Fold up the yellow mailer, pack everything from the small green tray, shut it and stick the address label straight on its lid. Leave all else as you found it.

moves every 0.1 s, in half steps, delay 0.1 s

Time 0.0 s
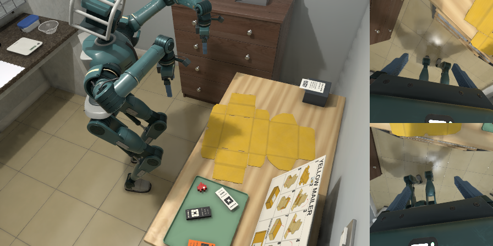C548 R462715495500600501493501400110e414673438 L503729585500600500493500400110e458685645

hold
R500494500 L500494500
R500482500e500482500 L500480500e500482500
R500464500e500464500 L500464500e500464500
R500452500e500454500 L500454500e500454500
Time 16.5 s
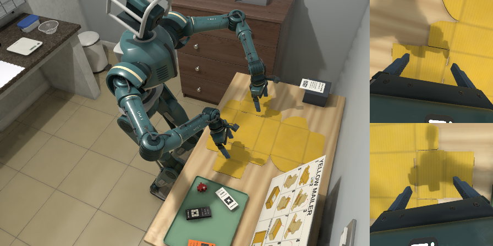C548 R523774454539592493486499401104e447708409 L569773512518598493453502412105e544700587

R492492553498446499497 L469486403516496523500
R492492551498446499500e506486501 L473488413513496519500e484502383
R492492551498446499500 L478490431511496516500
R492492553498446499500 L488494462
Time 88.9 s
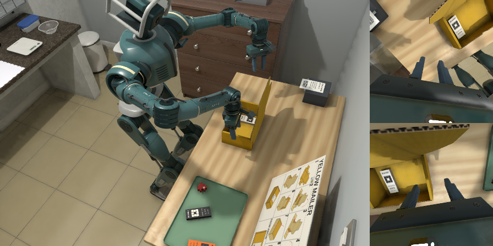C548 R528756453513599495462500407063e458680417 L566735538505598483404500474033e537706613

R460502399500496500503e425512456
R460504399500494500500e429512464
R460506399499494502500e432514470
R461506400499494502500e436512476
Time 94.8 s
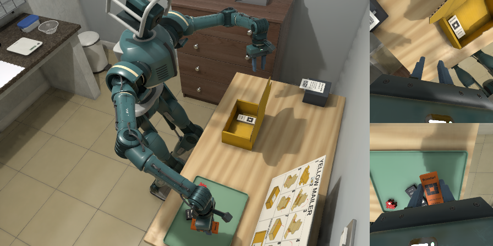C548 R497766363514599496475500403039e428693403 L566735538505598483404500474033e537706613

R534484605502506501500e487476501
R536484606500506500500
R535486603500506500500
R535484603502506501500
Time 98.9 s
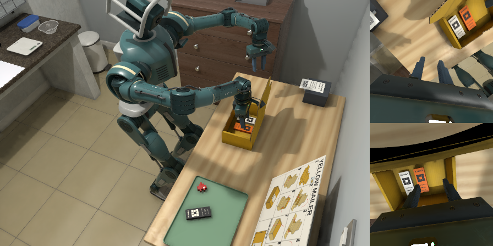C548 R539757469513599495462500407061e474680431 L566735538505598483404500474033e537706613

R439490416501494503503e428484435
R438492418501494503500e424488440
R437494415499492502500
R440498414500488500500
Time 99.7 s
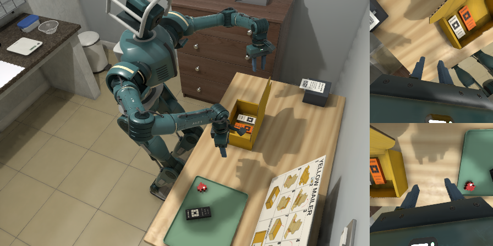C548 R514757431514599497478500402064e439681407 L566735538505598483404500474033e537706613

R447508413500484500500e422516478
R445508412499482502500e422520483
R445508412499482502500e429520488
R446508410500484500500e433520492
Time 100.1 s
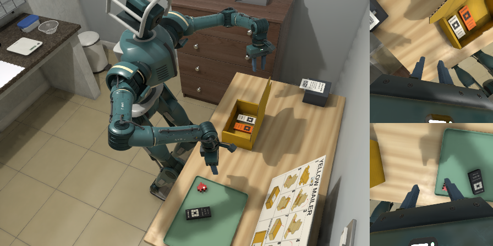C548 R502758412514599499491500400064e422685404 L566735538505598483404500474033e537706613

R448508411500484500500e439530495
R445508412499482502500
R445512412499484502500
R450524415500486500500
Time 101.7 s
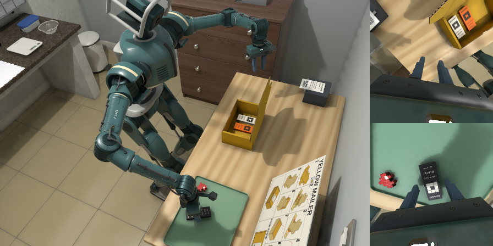C548 R483781378514599502510500400064e412696402 L566735538505598483404500474033e537706613

hold
hold
R500498500500500500495
hold
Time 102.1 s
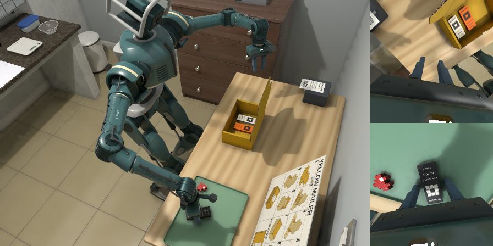C548 R483783378514599501510500400060e413696402 L566735538505598483404500474033e537706613

R500500500500500500495
hold
R500500500500500500495
hold
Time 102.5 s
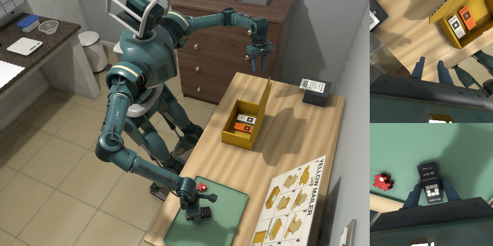C548 R484783378514599501510500400050e413696402 L566735538505598483404500474033e537706613

R500500500500500500495
hold
R500500500500500500495
hold
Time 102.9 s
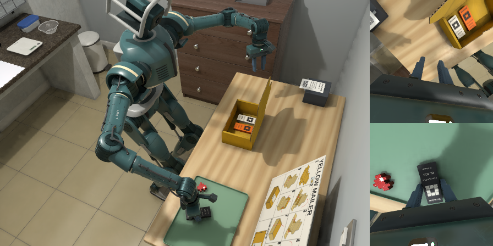C548 R484783377514599501510500400040e413696402 L566735538505598483404500474033e537706613

R500500500500500500495
hold
R500500500500500500495
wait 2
R501472503500500500504
R505444509
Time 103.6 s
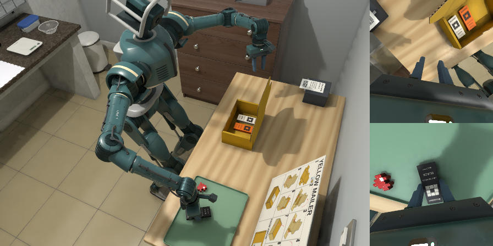C548 R483782378514599501510500400039e412696402 L566735538505598483404500474033e537706613

R515430524500504500500
R526434544500508500500
R539452565499512502500
R549470581500516500500e529478500
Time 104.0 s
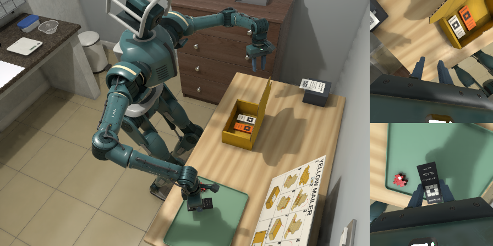C548 R488768385514599500505500400039e410693403 L566735538505598483404500474033e537706613

R553478587502518501500
R553478587502518501500
R552480589500518500500
R552480589500518500500
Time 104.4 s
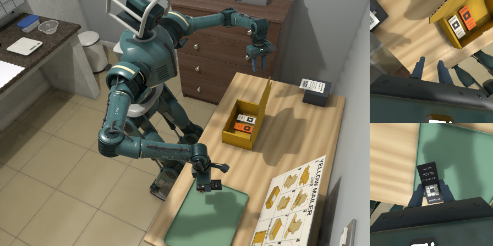C548 R499763404514599499492500400039e420689403 L566735538505598483404500474033e537706613

R552480589500520500500e566478510
R552480589501520498500e568470515
R553478587501518498500
R553480587500518500500
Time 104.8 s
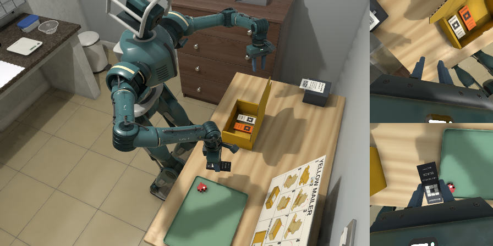C548 R510759423514599497478500402039e435683406 L566735538505598483404500474033e537707613

R552482589500518500500
R552486589500516500500
R554490590501512498500e581486540
R553494592501510498500e580486546
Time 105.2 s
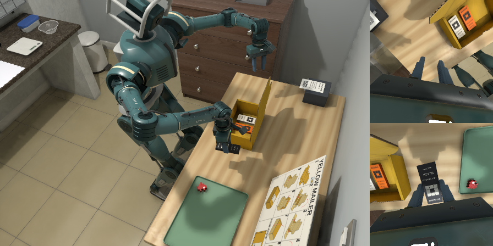C548 R522755442513599495466499406039e453680413 L566735538505598483404500474033e537706613

R553498592501508498500e579492553
R552502589500506500500e574500555
R550508584500504500500e569506557
R545520577501504498500e563512556
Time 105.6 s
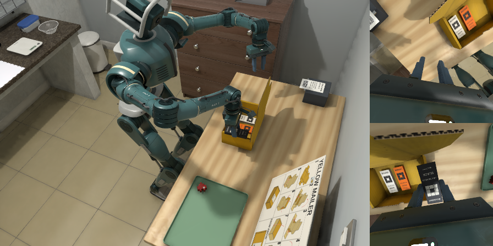C548 R533755462513599494461500408039e469680426 L566735538505598483404500474033e537706613

R528550550e546526540
R514576524e530540522
R504592506e521552512
R500588500e516546509
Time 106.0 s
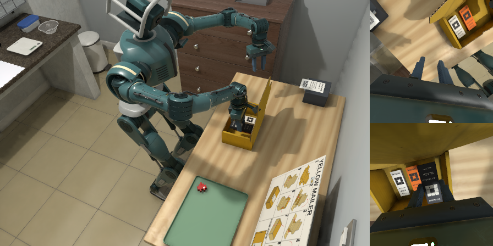C548 R538767472513599494459500409039e477687432 L566735538505598483404500474033e537706613

R498574499500500500500
R500554500500500500510
R500530500
hold
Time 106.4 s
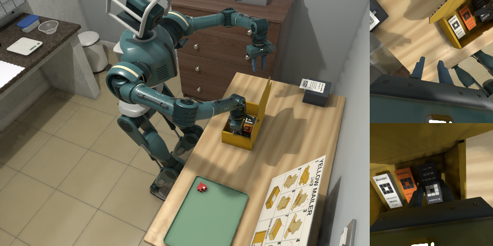C548 R538782472513599494459500409048e479694433 L566735538505598483404500474033e537706613

hold
hold
hold
R500470500
R500436500
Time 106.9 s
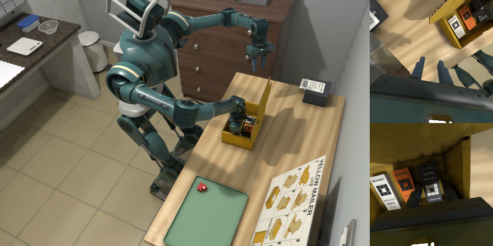C548 R538782472513599494459500409049e478693433 L566735538505598483404500474033e537706613

R501410498
R494404493e480444487
R480420471e466448474
R461444445500502500503e448464455
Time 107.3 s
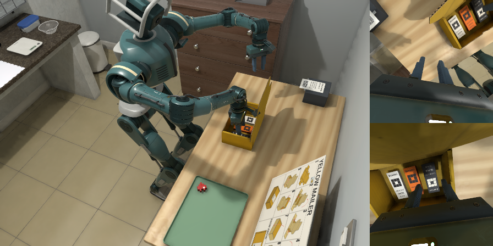C548 R538763471513599494459500409049e473682429 L566735538505598483404500474033e537706613

R446468425500504500500e433476444
R439480416500504500500
R435490414501506503500
R433496415501506503500
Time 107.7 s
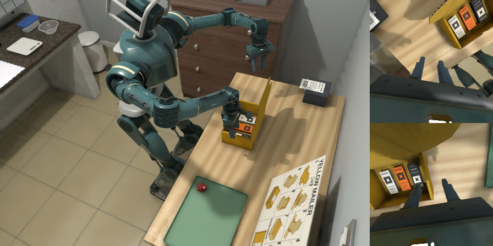C548 R526756454513599494457500410052e457679416 L566735538505598483404500474033e537706613

R430504416499508502500
R427510417500508500500e410504462
R429512418500508500500e407506468
R429510418499510502500
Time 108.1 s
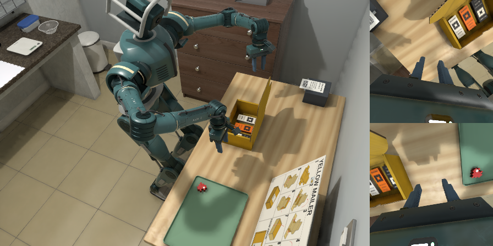C548 R511757436513599494452501412052e437681407 L566735538505598483404500474033e537707613

R429512418499510502500
R429514418500510500500
R435526419500508500500
R445538423499506502500
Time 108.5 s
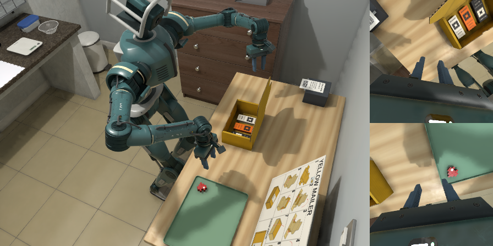C548 R495760418512599493446501416052e417687403 L566735538505598483404500474033e537706613

R459548436
R475550452
R488532473
hold
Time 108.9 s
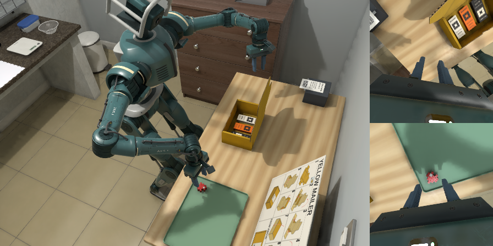C548 R488770405511599492444500417052e411691403 L566735538505598483404500474033e537706613

hold
hold
hold
R505526502500504500503
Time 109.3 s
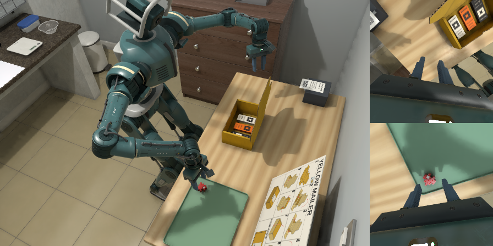C548 R487770405511599492444500417052e411691403 L566735538505598483404500474033e537706613

R509550504500508500500e521524496
R505558502
R502552501
R500532500
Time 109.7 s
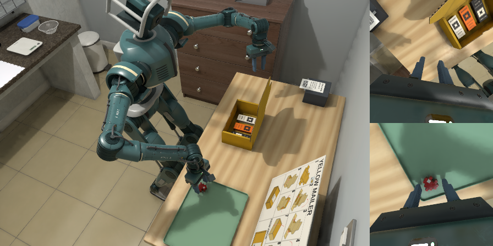C548 R489781405511599492441500419053e415696402 L566735538505598483404500474033e537706613

R499510502501502498500
hold
R500498500500500500495
hold
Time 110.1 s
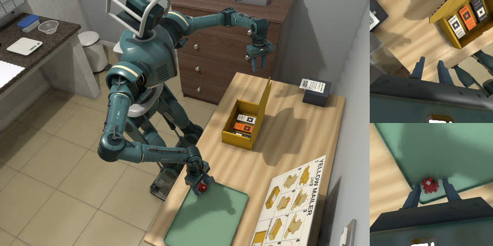C548 R489783405511599492441500419054e415696402 L566735538505598483404500474033e537706613

hold
R500500500500500500495
hold
R500500500500500500495
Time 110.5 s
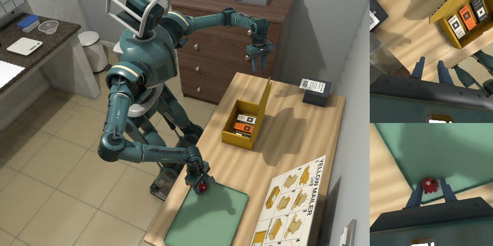C548 R489783405511599492441500419045e415696402 L566735538505598483404500474033e537706613

hold
R500500500500500500495
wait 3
R500500500500500500495
hold
hold
R503470503
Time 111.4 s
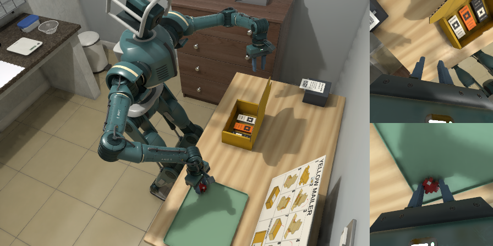C548 R489783405511599492441500419038e415696402 L566735538505598483404500474033e537706613

R505440509
R518426523500498500500
R534430541500494500500
R551446562500490500500e554476502
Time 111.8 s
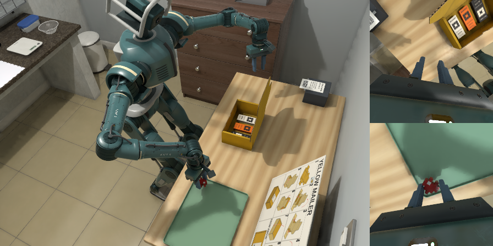C548 R491770409512599492442500419038e415693402 L566735538505598483404500474033e537706613

R563462574500490500500e576474505
R567468580500488500500e583474511
R567468580500488500500
R567468580500488500500
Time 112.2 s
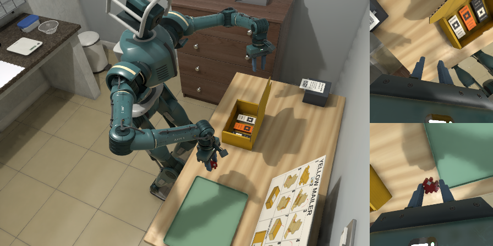C548 R505762425512599493449500414038e432687405 L566736538505598483404500474033e537707613

R569470581500490500500
R566476582500490500500
R567482585501490498500e584486537
R564490588e586484547
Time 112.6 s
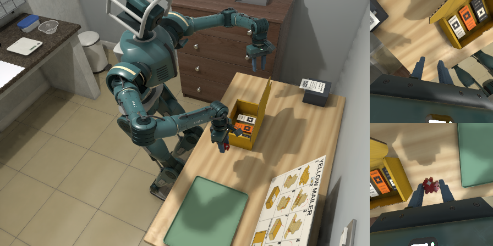C548 R519755443512599493456500410038e451684412 L566735538505598483404500473033e537706613

R563496589500496500500
R561500589500496500500
R558508587
R545532570501498498500
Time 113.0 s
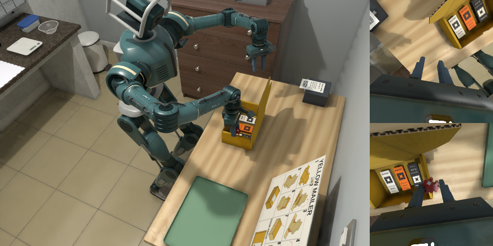C548 R533755463512599494459500409038e469684424 L566735538505598483404500474033e537706613

R532556547e544526539
R516578523
R506586507
R500578500
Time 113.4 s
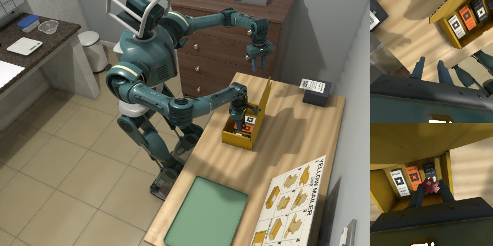C548 R539768472512599494459500409038e476692431 L566735538505598483404500474033e537706613

R498558499501500498510
R498532499
hold
hold
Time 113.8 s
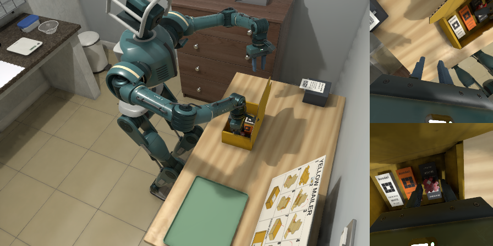C548 R538779472513599495459500409048e477697431 L566735538505598483404500474033e537706613

hold
hold
R500472500
R501442498e495464496
R501418498e490448493
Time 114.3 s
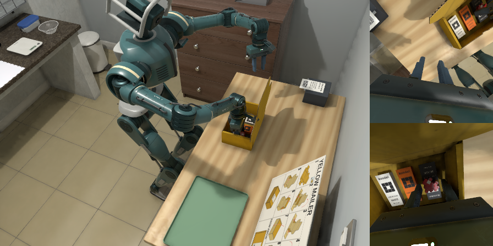C548 R538774472513599495459501409048e476693430 L566735538505598483404500474033e537706613

R496408494499494502497
R486410478499480502500
R475422458499464502496
R465432445500454500500
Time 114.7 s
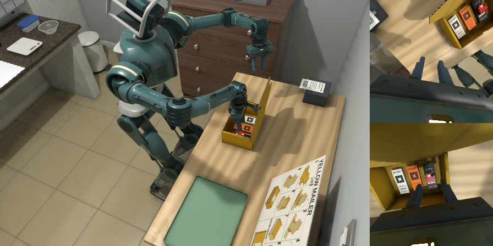C548 R536756468513599496469500405042e469684425 L566735538505598483404500474033e537706613

R461442439500450500496
R462446437501448503500
R466446439501446503500e437484463 L502500496502502501500
R475452447500446500500 L510496478500518500500
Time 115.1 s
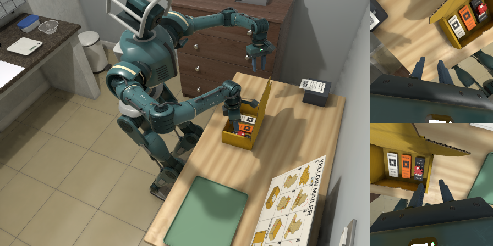C548 R528743455514599501506500400037e455680415 L566735538504598483404500474033e537706613

R489458456501446498497 L518490460498534499500
R505468463501446498500 L524488447498544499500
R520474470501446498500 L526486442498548499500
R534480478501446498500 L527484440496550498500
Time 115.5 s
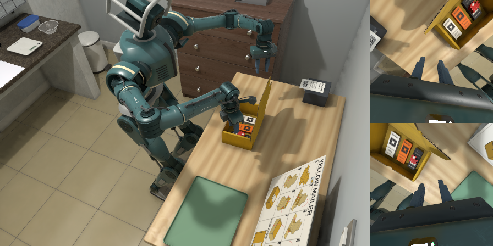C548 R527734446514599508545500411034e451681412 L570733529500598481400500499033e541705601

R541484486502446496500e530502516 L526486442496550498500
R547488488502446496500e537502521 L524488445498546499500
R551488490502446496500e543504526 L521488452498540499500
R552490492502448496500 L513492471498524499500
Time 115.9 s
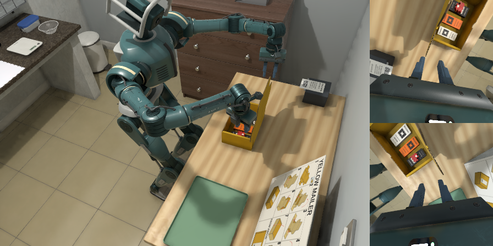C548 R536730443512598514577500436034e459682417 L575730516493598481406500535033e544702586

R547492492502454496500
R528494495502470496500
R510498498
hold
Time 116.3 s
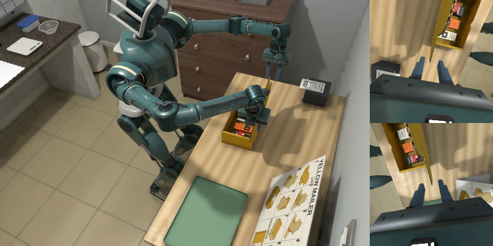C548 R544729441509598519591499459034e465683421 L576730514492598481409501541033e544701585

hold
R500500500
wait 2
L499498502
hold
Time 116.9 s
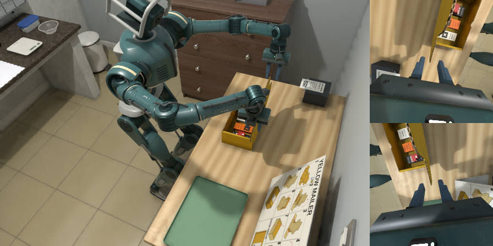C548 R544729441510598519591499459034e465683421 L576730514492598481409501541033e544701585

hold
hold
R499528508500506500497 L498528495499502497500
R498554514500512500500 L496554489499502497485
